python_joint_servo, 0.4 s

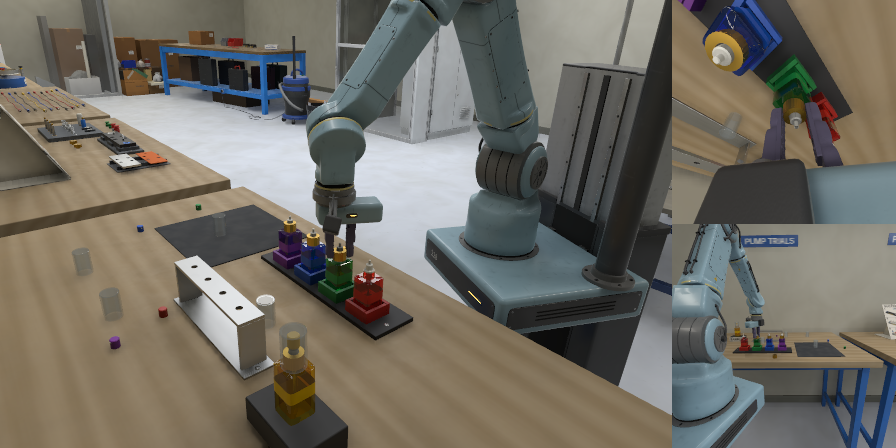R joints -29 26 -15 120 0 41 89, 464 126 94, 0 0 -100, -100 5 0, 22. Torso joints 519. Base. Camera 637 818 448, -23 -89 -40, -97 24 2
arm.servo_j([-0.509, 0.451, -0.258, 2.100, 0.007, 0.710, 1.557])
arm.gripper.move(0.022)
torso.move(0.519)
base.move(0.000, 0.000, 0.000)

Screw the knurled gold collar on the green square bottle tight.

arm.servo_j([-0.657, 0.473, -0.462, 2.113, 0.147, 0.738, 2.084])
arm.gripper.move(0.012)
